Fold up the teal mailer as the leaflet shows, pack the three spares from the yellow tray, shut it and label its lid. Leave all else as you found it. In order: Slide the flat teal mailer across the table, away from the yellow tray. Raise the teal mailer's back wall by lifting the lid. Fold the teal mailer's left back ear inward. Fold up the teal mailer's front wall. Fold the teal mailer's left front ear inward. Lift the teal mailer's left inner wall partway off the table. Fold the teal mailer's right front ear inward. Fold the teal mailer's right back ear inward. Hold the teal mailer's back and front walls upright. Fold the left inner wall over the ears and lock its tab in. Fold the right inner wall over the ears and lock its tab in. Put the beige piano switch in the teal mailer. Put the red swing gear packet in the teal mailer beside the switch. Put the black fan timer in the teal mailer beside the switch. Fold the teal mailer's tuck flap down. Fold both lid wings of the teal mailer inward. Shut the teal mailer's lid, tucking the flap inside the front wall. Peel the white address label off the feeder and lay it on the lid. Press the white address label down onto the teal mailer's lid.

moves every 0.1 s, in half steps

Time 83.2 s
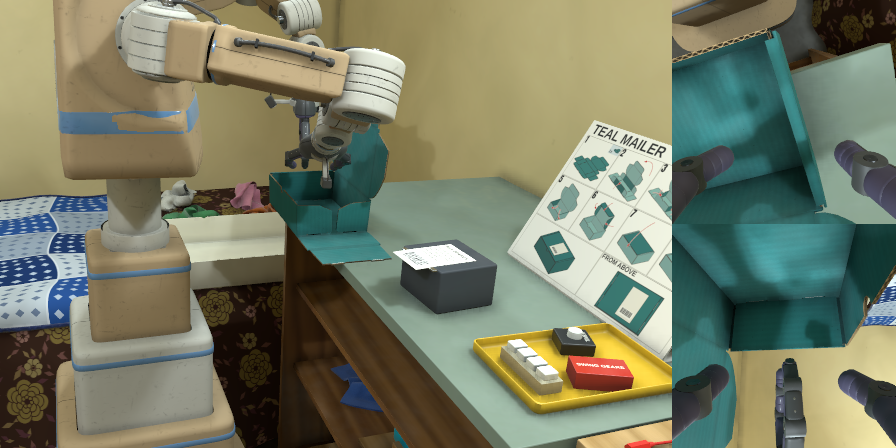C520 R494599610485555583401495486069t500457646i500543647e512540500 L487602641504600498496502600064t500540646i500460646e450511678

R507496416504536515500e478516404 L503494476497558492500
R507496418504536513500e472514406 L503494476497558494500
R507496416504536513500 L503494478495560493500
R507496418506534515500 L503494478495558491500
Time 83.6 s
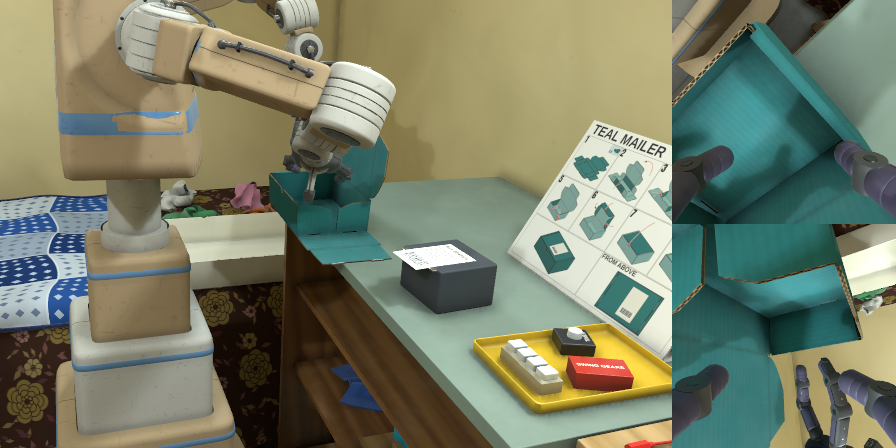C520 R496598592503551586402485513069t500457646i500543647e506543480 L489602636507599493540504592064t500540646i500460646e450509678

R507498418512524520500 L503496478495556491500
R506500420517514522500 L503498476497558492500e503494490
R501514430519516523500 L508508467497560492500e513502479
R496530439517526520500 L516520458495562491500e520512472
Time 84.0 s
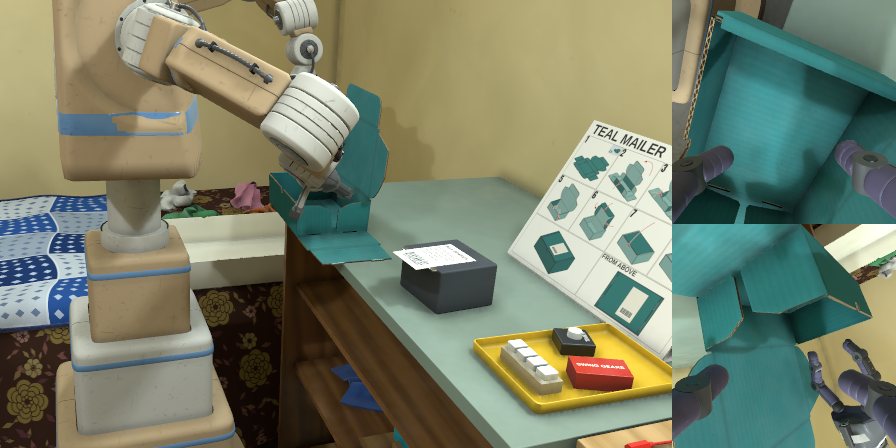C520 R498599575509543590409467525069t500457646i500543647e493545461 L490602630508599486576503565064t500540646i500460646e451509676

R493538445518532514500 L518528454495562491500
R489540444519536513500 L518536456495558491500
R489538442515540510500 L510560473497536494500
R491534448511540509500 L501580492498512498500
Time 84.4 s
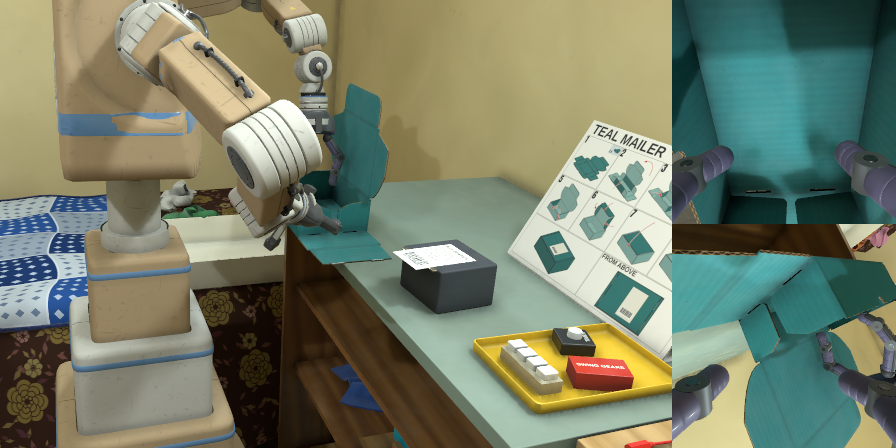C520 R497607562529534590422454543069t500457646i500543647e483552454 L494612621506598481595500532064t500540646i500460646e456515669

R494520469505526505500 L496556501
hold
R498498502500504500500 L498500502
hold
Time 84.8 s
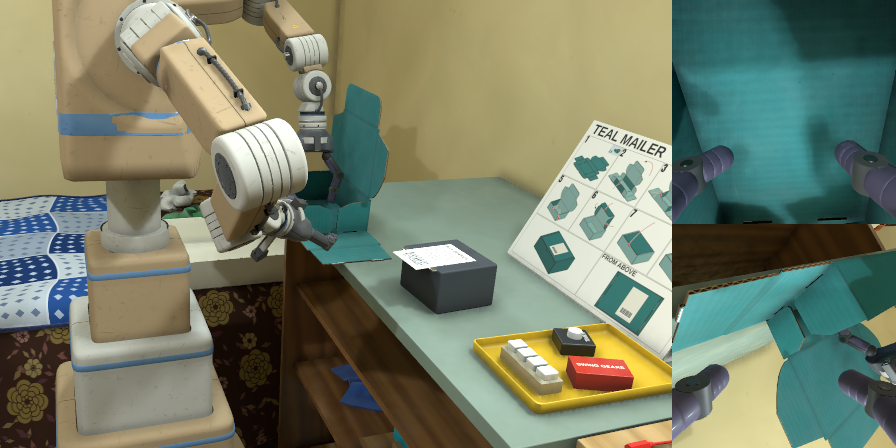C520 R497610558539533586429451550069t500457646i500543647e481556454 L494619621506598480595500531064t500540646i500460646e457520669

R498498502500500500500
hold
hold
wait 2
L497498504
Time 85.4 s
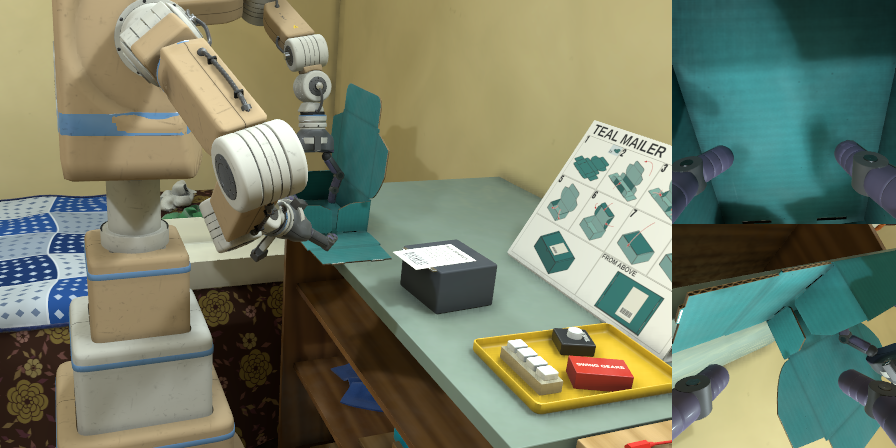C520 R497610558539533586429451550069t500457646i500543647e481556454 L494619621507598480595500532064t500540646i500460646e457520669

hold
L496498503
hold
hold
hold
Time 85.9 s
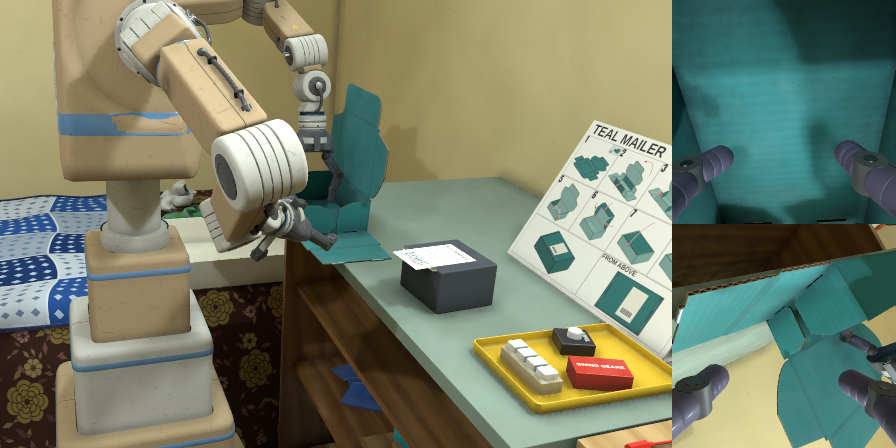C520 R497610558539533586429451550069t500457646i500543647e481556454 L494619621507598480595500532064t500540646i500460646e457520669

R486532484496524512500t500512500i500488500 L500506502
R476568469493548525500e481578534 L500512502500498500500
R470582464486558530500t500503500i500497500e466600546 L500516502500496500500
R472582466480558532500t500504500i500493499e446602543 L500516502
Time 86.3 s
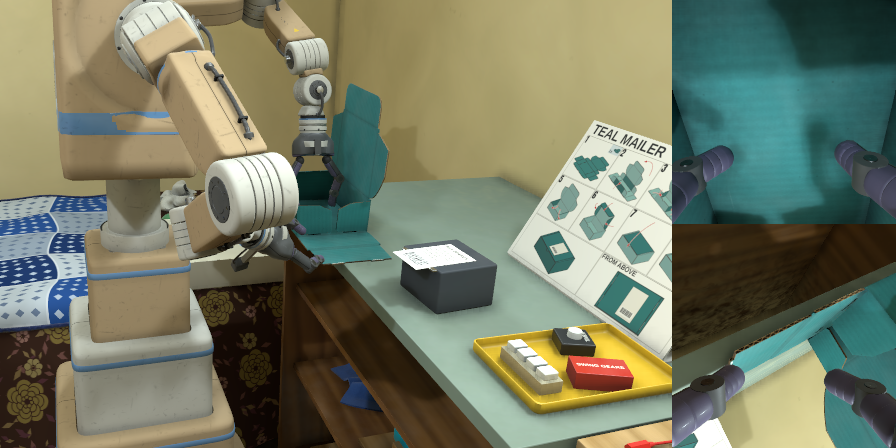C520 R494622552555543572452445569050t500467646i500534647e477569460 L494622621507598480594500533064t500540646i500460646e458522669

R483568480483540522500i500496500e448574529 L500516502
R493550495489516509500i500494499e468538516 L498512502
R502540502492504501500t500501500i500500501 L498510500
R505536507i500500501 L498510500
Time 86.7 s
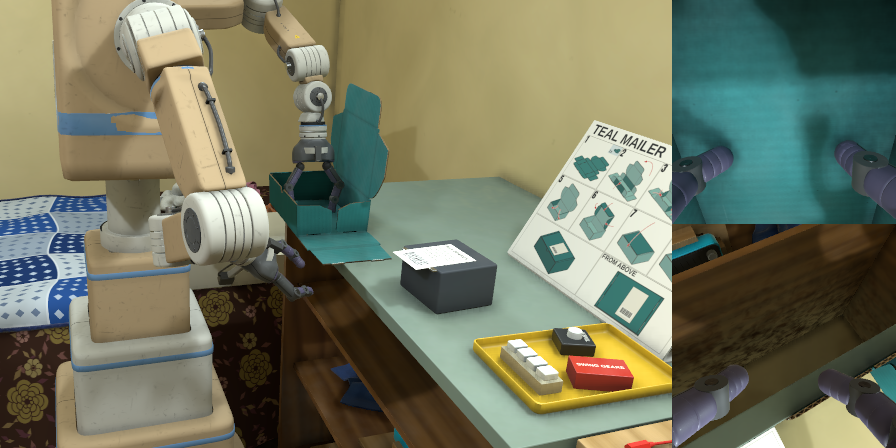C520 R492635550561555557471449581044t500469646i500530646e469579464 L495625622507598480594500533064t500540646i500460646e458524668

R521522511496500499500i500501500 L498510502t500501500i500500501
R538506517
R548498518
R546490518500500502500
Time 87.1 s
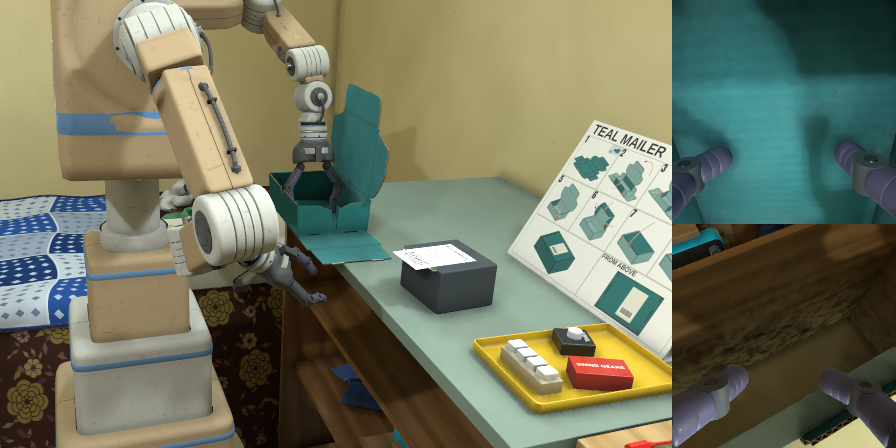C520 R500638553562555556470450581045t500469646i500530646e473579466 L495625622507598480594500533064t500540646i500459646e458525668

R527464510505498505500 Lt500502501
R511436506511496509500 Li500501502
R505424509517490512500
R504426519518482516500
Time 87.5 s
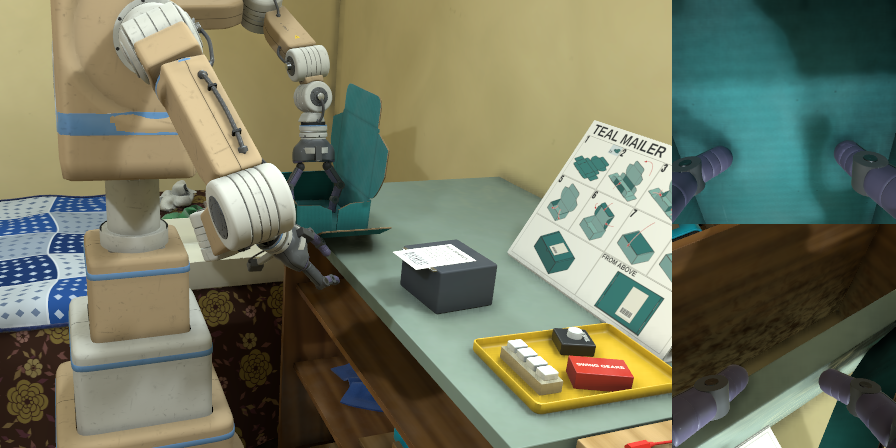C520 R504627554556555562471443577044t500469646i500530646e478570461 L495625622507598480594500533064t500540646i500459646e458524668

R502434531516472528500 Lt500502501
R502442534509466539500
R503446537494468544500i500500501 Lt500503500
R505450539479474540500e573422542
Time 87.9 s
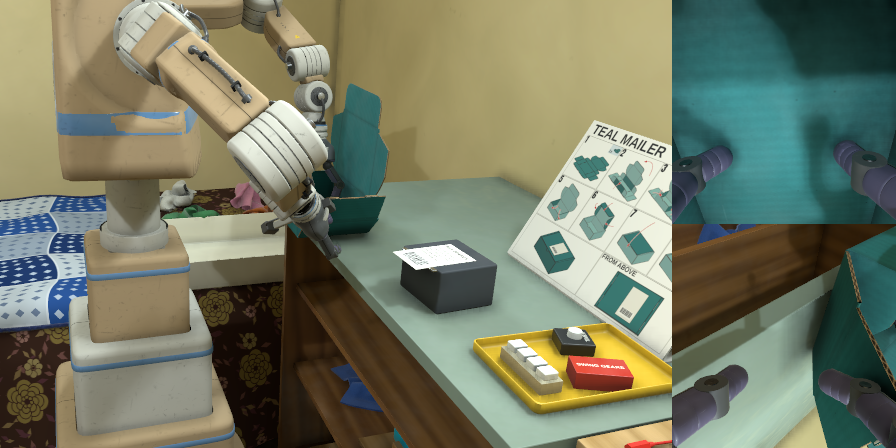C520 R504615562528560575472431567044t500469646i500530646e488550457 L495625622507598480594500533064t500540646i500459647e458524668

R510452546468476530500
R515452552464476526500i500501500
R515458554463478523500i500502500 Lt500503501
R515462556459480521500
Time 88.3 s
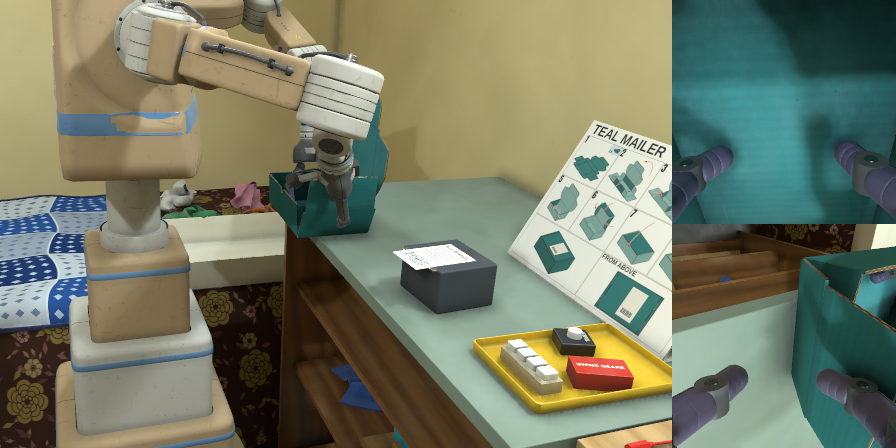C520 R507606572503579561472442577043t500469646i500529647e505537476 L495625622506598480594501533064t500540646i500460646e458524668

R513466558455482518500 Lt500504501
R509470558457484517500i500502500
R497488556486490514500i500502500
R485508554518496514500i500502500
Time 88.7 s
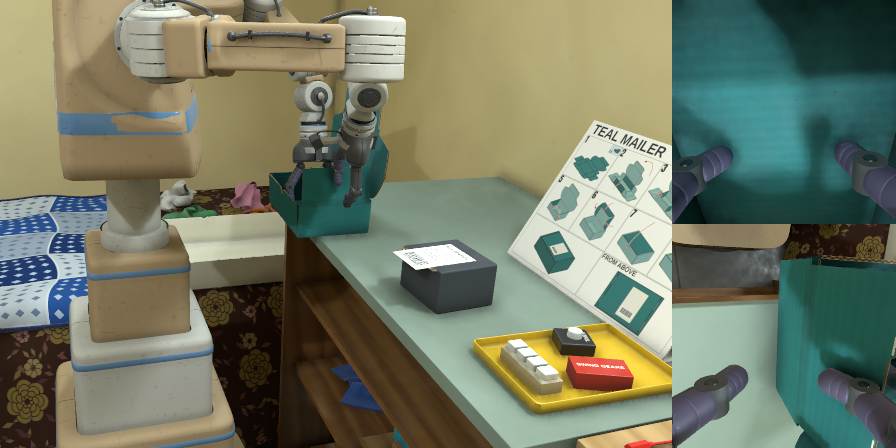C520 R509602583487590541470457585044t500469646i500530647e513527502 L495625622507598480594501533064t500540646i500459647e458524668

R480524546538498515500
R483532540544498516500i500502500
R489522525531500510500
Ri500506501 Lt500505500
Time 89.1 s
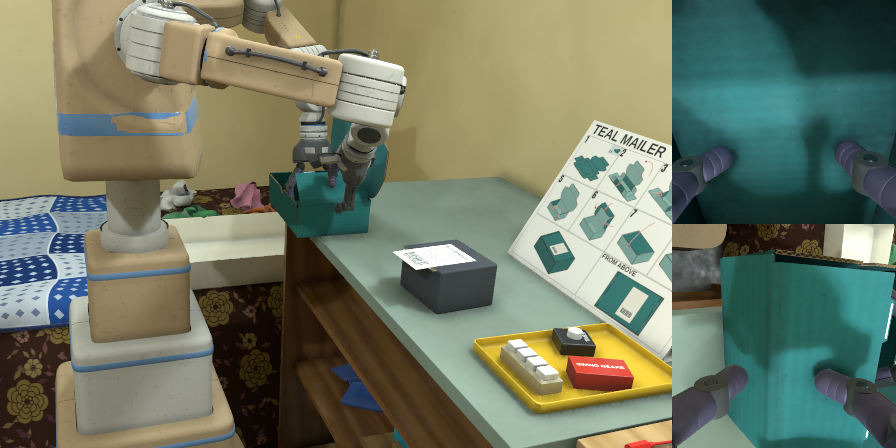C520 R506607592478575562475434571042t500469646i500527646e512540496 L495625622506598480594500533064t500540646i500460647e458524668

hold
R496500503i500506501 Li500500501
R496500503500500500500
R496504503502500500500
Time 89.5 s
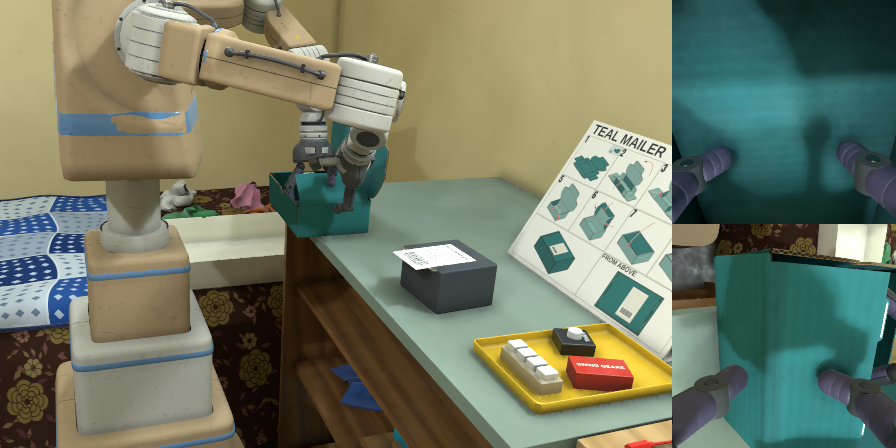C520 R505607592478574563475433570044t500469646i500529646e511541495 L495625622506598480594501533065t500542646i500460647e458524668

R495508505i500505502 Lt500503500
R495510507502500500500
R495510507504500501500 Li500499501
R497510508i500502501
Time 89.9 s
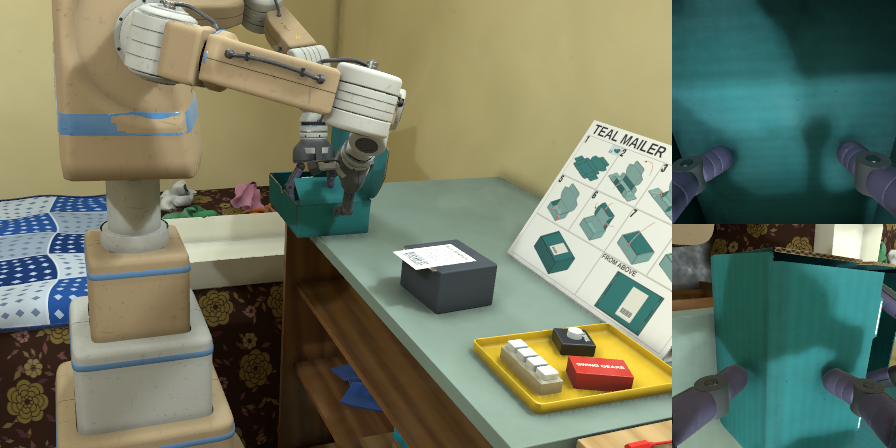C520 R505609593477572565475431568047t500469646i500533647e511543495 L495625622506598480594501533065t500542646i500460646e458524668

R497510508i500501501
R495508507498500500500i500499500 Lt500502501
R495508507
R495508507490500497500i500498500
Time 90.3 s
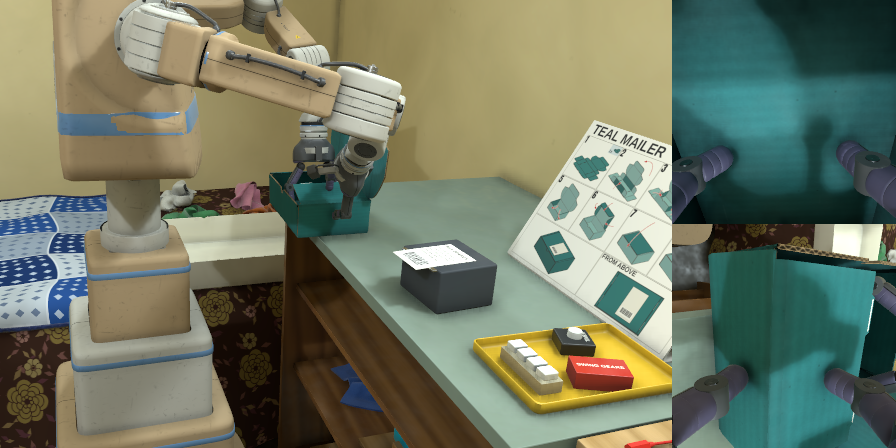C520 R505611594477572565475431568048t500469646i500533647e511545496 L495625622506598480594501533065t500541646i500459646e458524668

R495506509481500493500t500501500i500497499e512472548
R494506511473500490500t500505499i500492498e512466562
R492506513469500488500t500506499i500490498
R492506513469500488500i500492499
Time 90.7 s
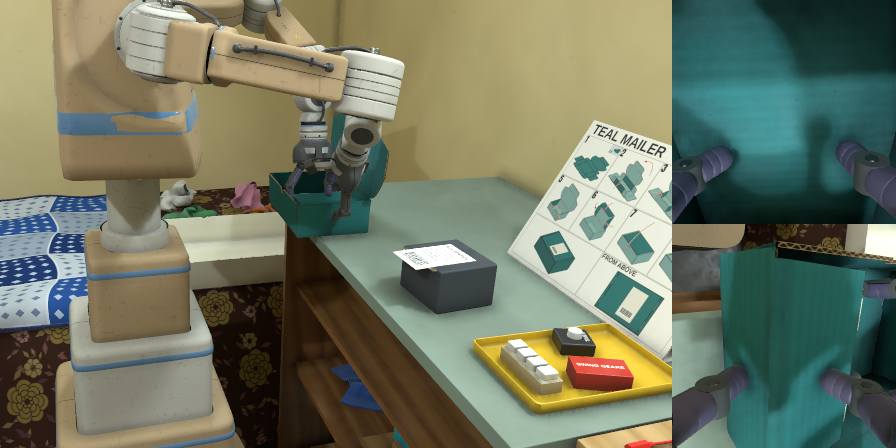C520 R504613595482584552472445579043t500470645i500530646e513539507 L495625622507598480594500533065t500541646i500459646e458524668

R494506513471500490500i500494499
R494508513471500490500t500504500i500498500
R492510513473500490500t500502500i500501500 Lt500502500i500499502
R492510513475500491500t500501500i500503501
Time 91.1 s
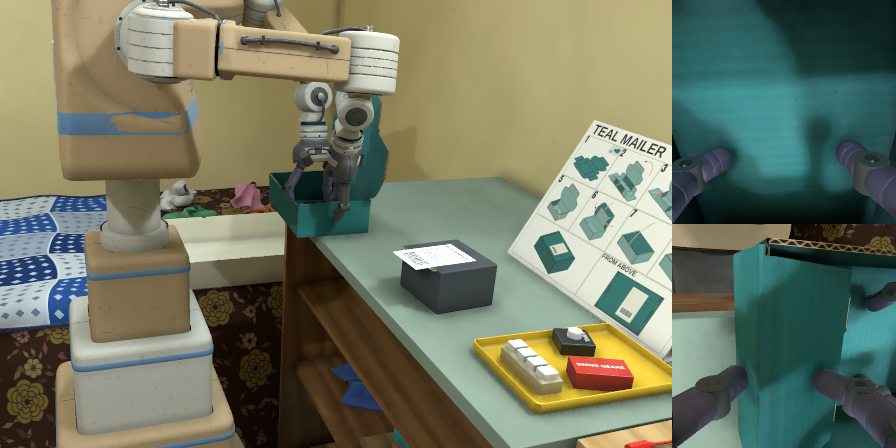C520 R504615596488594533469465588041t500470646i500527646e512533522 L495625622507598480594500533065t500541646i500459646e458524668

R492510511475500489500i500503501 L496510499
R492512511475500489500
R495508509483500494500t500505500i500498500
Rt500509499i500494499
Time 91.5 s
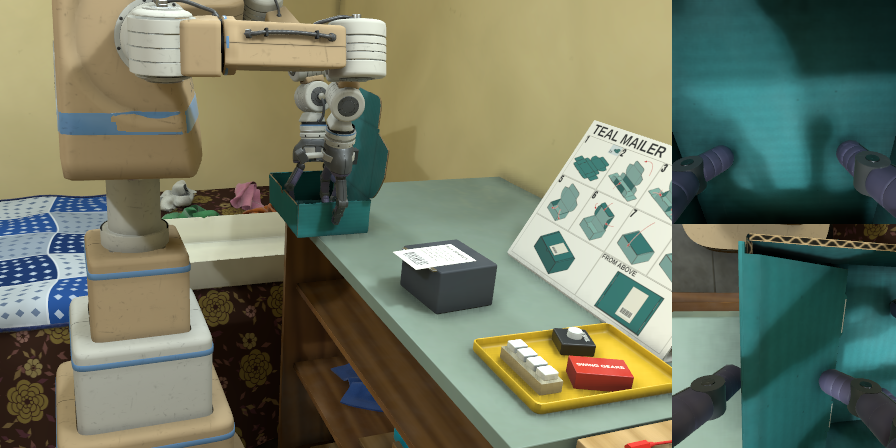C520 R504617598494598518467481592047t500467646i500530646e509530536 L495625622506598480594501533065t500542646i500460647e458524668

Rt500511498i500493499
Ri500492499 Lt500501500
R496500503
Rt500508499i500495499 Li500498501
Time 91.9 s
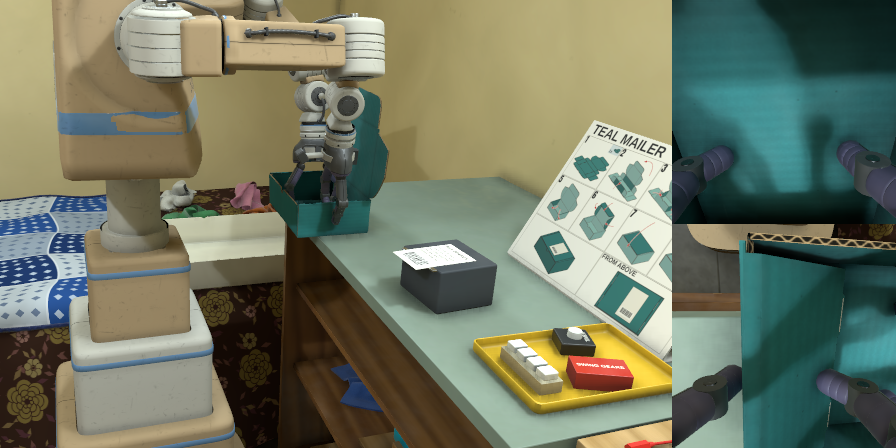C520 R504617597494599516467483593043t500468646i500528646e508530536 L495625622506598480594501533065t500542646i500460647e458524668

Rt500507499i500498499
Lt500500501
R495502505494500497500t500512498i500493499
R495508505485500494500t500516496i500486497
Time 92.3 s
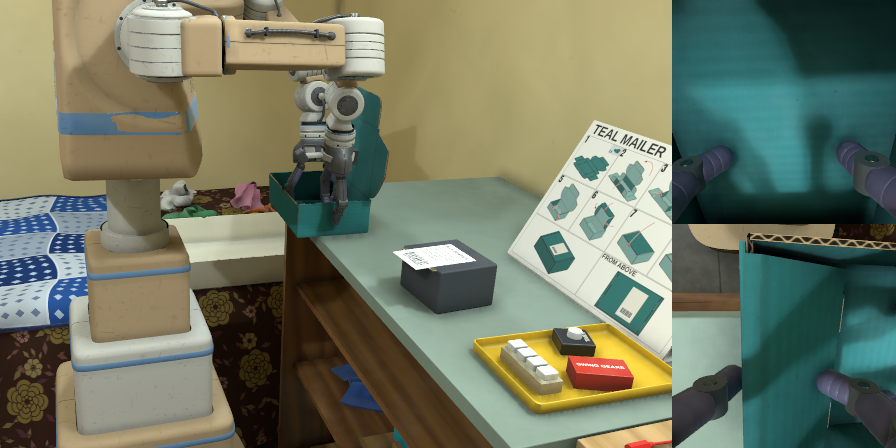C520 R504618597495599514467485593043t500468646i500528646e508530538 L495625622506598480594501533065t500541646i500460647e458524668

R495512505479500491500t500516496i500486497
R495512507479500491500e463490564
R495510507t500512497i500492498e476488543 Le503508496
R496506503496498499500i500496499e489496519 Lt500501500
